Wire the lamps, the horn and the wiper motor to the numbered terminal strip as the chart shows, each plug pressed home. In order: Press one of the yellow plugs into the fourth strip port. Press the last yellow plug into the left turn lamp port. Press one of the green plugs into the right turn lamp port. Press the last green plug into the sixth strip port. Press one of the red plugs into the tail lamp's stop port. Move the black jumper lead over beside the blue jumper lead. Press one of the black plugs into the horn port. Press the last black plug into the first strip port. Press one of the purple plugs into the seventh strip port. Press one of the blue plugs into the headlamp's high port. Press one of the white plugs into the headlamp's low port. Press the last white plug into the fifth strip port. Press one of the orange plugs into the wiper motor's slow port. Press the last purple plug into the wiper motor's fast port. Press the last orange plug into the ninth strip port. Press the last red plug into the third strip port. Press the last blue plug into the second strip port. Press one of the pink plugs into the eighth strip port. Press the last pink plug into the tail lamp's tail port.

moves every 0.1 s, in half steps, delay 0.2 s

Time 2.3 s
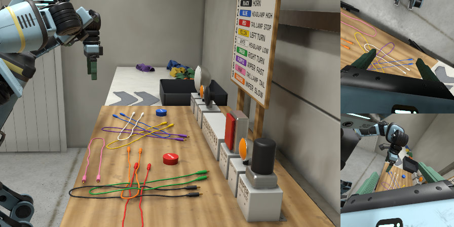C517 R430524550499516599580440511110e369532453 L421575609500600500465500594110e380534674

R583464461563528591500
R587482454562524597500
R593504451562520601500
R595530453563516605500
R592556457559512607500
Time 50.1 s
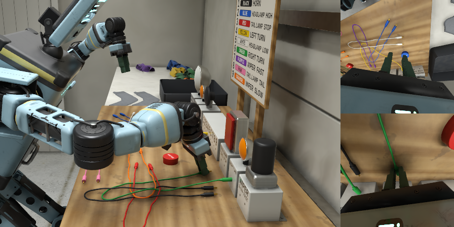C517 R530631511531594513460500592010e457583450 L449579663523597489543500590026e381566706

R500496502
R500486504
R501464510502502500500e506478505
R500446522502504500500
R498428540500508500500
R497422556500510502500
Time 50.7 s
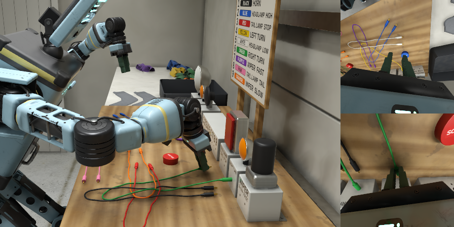C517 R530626513531594514461499592010e458581450 L449579663523597489543500590026e381566706

R497424576500514500500
R496436592500516500500
R497452604500518500500e535464583
R496470610500520500500
R496494614500520500500
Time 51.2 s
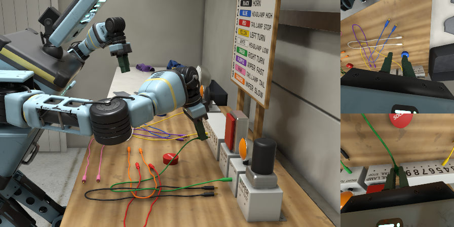C517 R529607532532594510472499596010e465572463 L449579663523597489543500590026e381566706

R496514612500518500500
R500532596500516500500
R501546576500514498500
R506554549500510498500e504518549
R508556527
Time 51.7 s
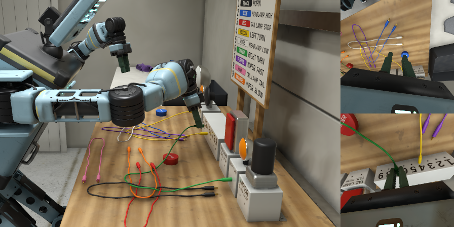C517 R529609560533594504489500599010e472569489 L449579663523597489543500590026e381566706

R507548511
R506538505
R504524500
R502514500
hold
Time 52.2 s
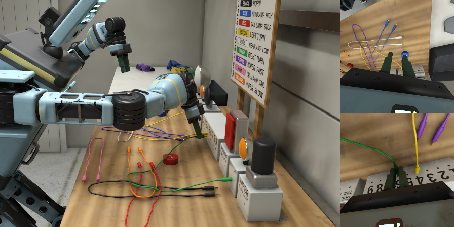C517 R530622565534594503492500600010e472575497 L449579663523597489543500590026e381566706

hold
hold
R507500495
R511500489
R511502491
R510504497
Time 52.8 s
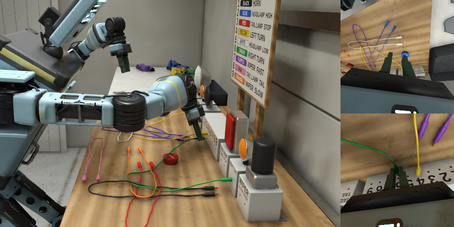C517 R531623565534594503492500600010e472576497 L449579663523597489543500590026e381566706

R510504503
R512502503
R514502501
R518502500
R522504500500502500500
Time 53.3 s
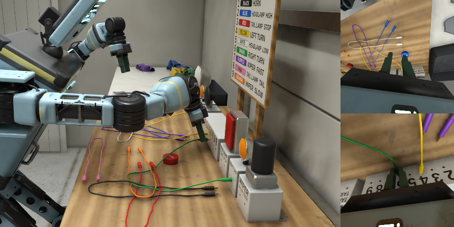C517 R533623564534594503492500600010e472576498 L449579663523597489543500590026e381566706

R524504500
R528504500
R528504500
R528504500
hold
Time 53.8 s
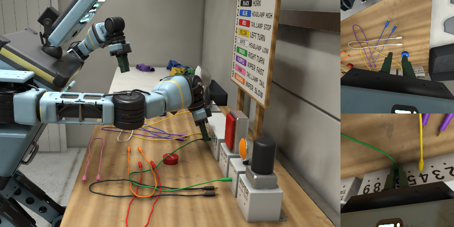C517 R536623564532595503492500600010e472576502 L448579663523597489543500590026e381566706

hold
hold
R510504499
R498504498
R496504498
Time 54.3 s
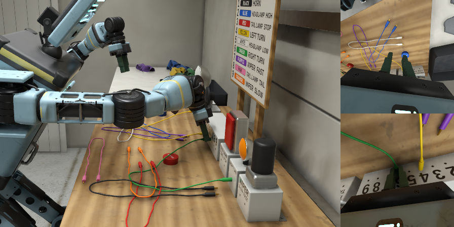C517 R537623565531595502492500600010e472576503 L448579663523597489543500590026e381566706

hold
hold
hold
R496502498500500502510
R496502498500500502509
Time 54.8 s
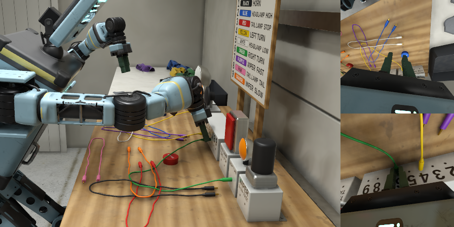C517 R537623565534594503492499600010e472577500 L449579663523597489543500590026e381566706

hold
hold
hold
R500492500
R498482500498500500500
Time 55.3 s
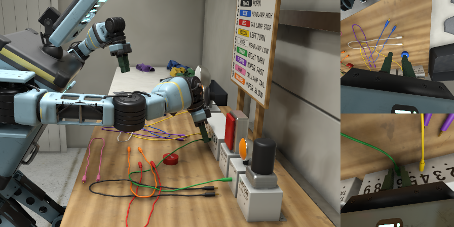C517 R536624564534594503492499600019e472577500 L449579663523597489543500590026e381566706

R494468495498498500500e501476494
R489456491500494500507
R486438475500486500500
R479430460500478500500
R475426444500470500500
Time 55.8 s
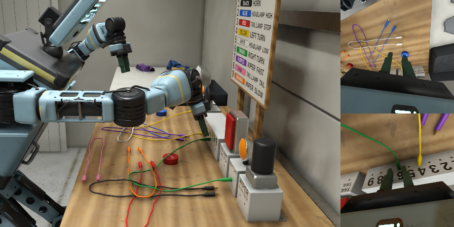C517 R534616563534594504489500599026e472573498 L449579663523597489543500590026e381566706

R470432429500460500500
R465448417500454500500e479484398
R462464406500448500500e470490389
R458480402500444500500
R457492398500444500500
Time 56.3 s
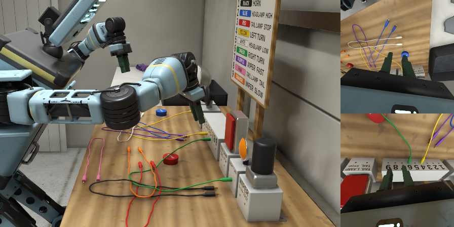C517 R527599544531594515456500590026e470567476 L449579663523597489543500590026e381566706

R462498408500448502500
R467502421500456502500
R477502444500468500500
R485502465498480500500
R491502483498490502500
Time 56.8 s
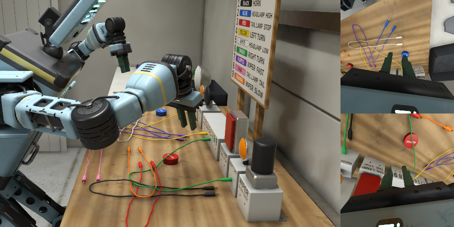C517 R517596520521594528420500561026e459570451 L449579663523597489543500590026e381566706

R499500494
hold
hold
hold
B500503500
B500508500
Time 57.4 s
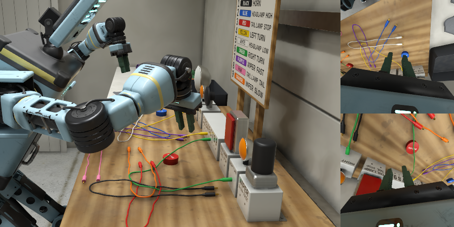C517 R515597517518594528417500555026e456571447 L449579663523597489543500590026e381566706

B500514500
B500519500
B500524499
B500528499
B500531499
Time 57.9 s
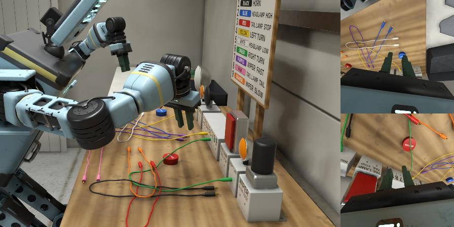C517 R515597524518594528417500555026e456571453 L448579670523597489543500590026e381566711

B500534500
B500536500
B500536500
B500536499
B500535499
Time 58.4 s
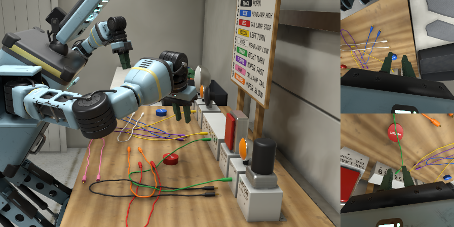C517 R513597541518594528417500555026e454571470 L447579687523597489543500590026e379566728

B500533499
B500530500
B500527500
B500522499
B500518499
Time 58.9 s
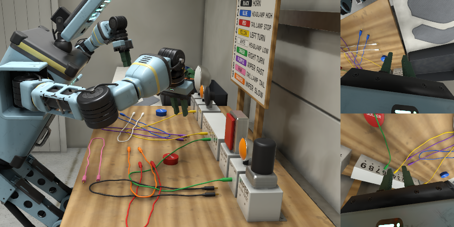C517 R512597559518594528417500556026e452571488 L446579705523597489543500590026e378566746

B500512500
B500507500
hold
hold
hold
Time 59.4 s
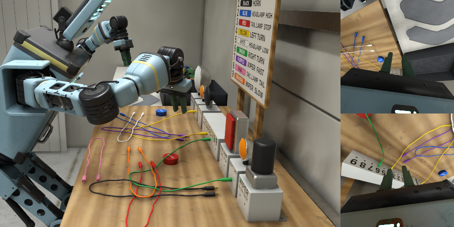C517 R511597566518594528417500556026e451571496 L445579712523597489544500590026e378566755

hold
hold
R495500490500494500500
R488500473500486498500
R480500452500474498500
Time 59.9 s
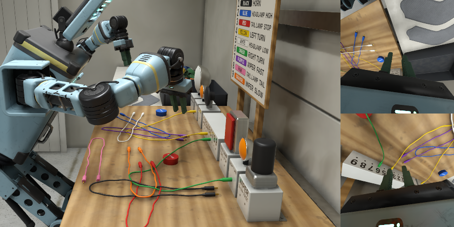C517 R511597565518594528416500554026e451571496 L445579712523597489544500590026e378566755

R471500435500464500500
R462502419498454500500
R457506408498448500500
R457516406500448500500
R459530410500450500500e449506458
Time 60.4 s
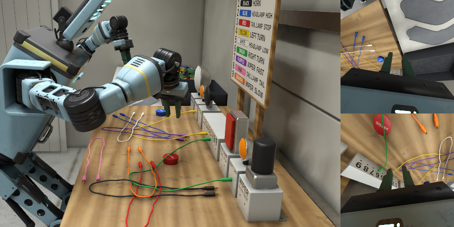C517 R503597549509594532403501526026e443573487 L445579712523597489544500590026e378566755

R463544417500452500500
R466554423498456500500
R471560431498462500500
R476554446500470500500
R483542462500478500500
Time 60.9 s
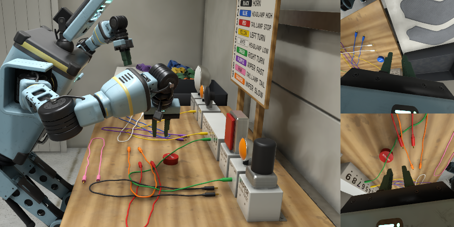C517 R493608526494594533402500482026e430576476 L445579712523597489544500590026e378567755

R490528477498486500500
R497512490498494500500
R498504498
R500500500
hold
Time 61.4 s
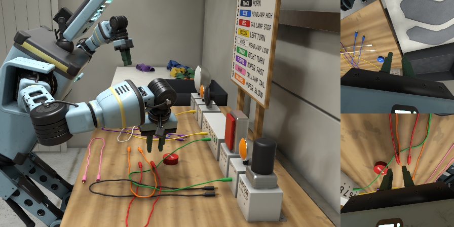C517 R490616519489594532405500468026e425578473 L445579712523597489544500590026e378567755

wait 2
R488496503500504500500
R473494506500506500500
R463496509502510500500
R457500511502512500500
R461504509500512500500
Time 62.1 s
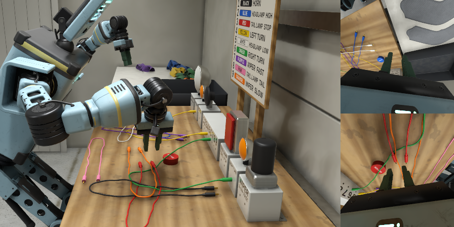C517 R486615519490594532404500471026e422578472 L445579712523597489544500590026e378567755

R469506506500510502500
R484504503
R494502502
hold
hold
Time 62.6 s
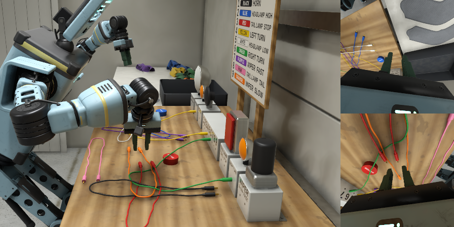C517 R478616521493594534402500479026e414577468 L445579712523597489544500590026e378567755

R500512498
R498528498498500498500
R498542496496500498500
R498550496496500498500
R498548498496502500500
R500540498
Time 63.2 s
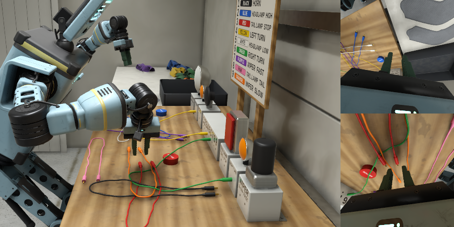C517 R478622521493595532402500479026e413578468 L445579712523597489544500590026e378567755

R500530500
R500520500
R500510500
hold
R500506500500500500474
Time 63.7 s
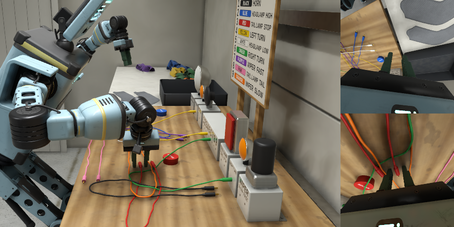C517 R478631520494595531402500480027e412579468 L445579712523597489544500590026e378567755

hold
hold
hold
hold
hold
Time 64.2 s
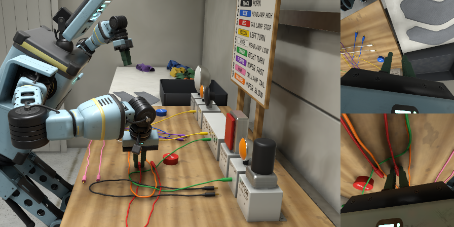C517 R477631520493595531402499480010e412579468 L445579712523597489544500590026e378567755

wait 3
R504496500500500498500
R506484500
R510462499500508498500e502486500
R518442497502518498500
R533424493502530500500
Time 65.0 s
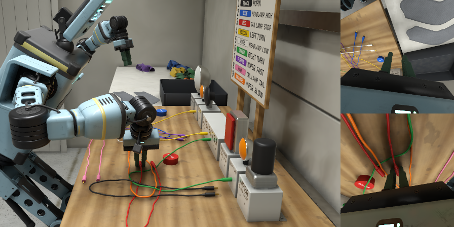C517 R478629520494595531402500480010e412579468 L445579712523597489544500590026e378567755

R549414490502542502500
R565418487502558500500
R577432486502568500500
R584452483502574500500
R588472483502578500500e542490522
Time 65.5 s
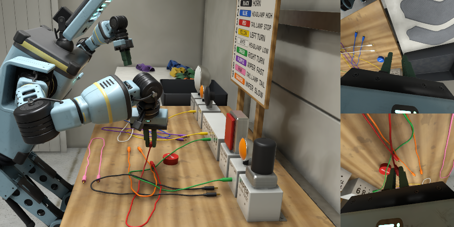C517 R489610518505595532401501514010e417576470 L445579712523597489544500590026e378566755

R592488481502578498500e542492524
R594498482502580498500e546498528
R592510481502580498500e552498532
R588520481502578500500
R580536484500568498500
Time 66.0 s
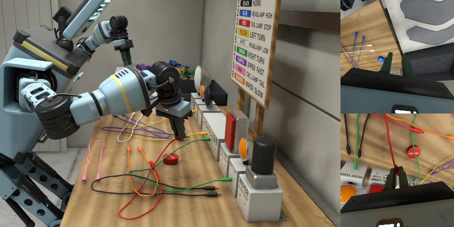C517 R513602513525594522435500576010e430574476 L445579712523597489544500590026e378566755

R567552487500554498500
R551562490500538498500
R535564493500524500500
R518556497
R510542501
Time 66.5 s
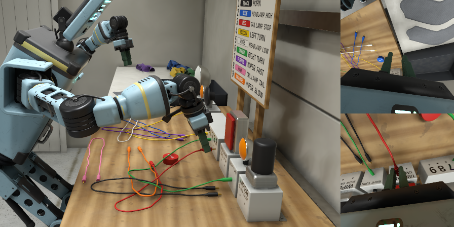C517 R533612510534594506486499599010e441577485 L445579712523597489544500590026e378567755

R504526500498500498500
R502516500
R500508500500500500500
hold
hold
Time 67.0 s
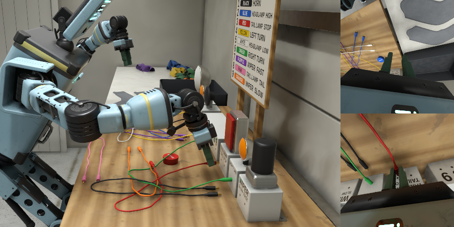C517 R535623510535594503490500600010e443581487 L445579712523597489544500590026e378567755

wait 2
R506498495
R513496489
R515500491
R512504499
R512504501
